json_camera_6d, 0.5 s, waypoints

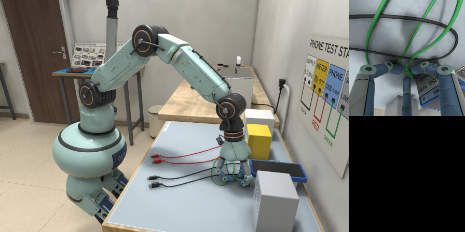R 206 213 751, 14 96 25, 98 -10 -19, 22, tips 0 -19 132, 16 9 133, -17 10 133. Base. Camera 489, -2 -93 -38
{"arm": {"position": [0.206, 0.213, 0.751], "rotation": [0.156, -0.271, 0.950, 0.977, -0.098, -0.188], "gripper": 0.022, "thumb": [0.000, -0.019, 0.132], "index": [0.016, 0.009, 0.133], "middle": [-0.017, 0.010, 0.133]}, "base": [0.000, 0.000, 0.000]}

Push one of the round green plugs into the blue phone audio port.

{"arm": {"position": [0.203, 0.213, 0.758], "rotation": [0.147, -0.280, 0.949, 0.978, -0.101, -0.181], "gripper": 0.011, "thumb": [0.000, -0.012, 0.133], "index": [0.011, 0.007, 0.133], "middle": [-0.011, 0.006, 0.133]}, "base": [0.000, 0.000, 0.000]}
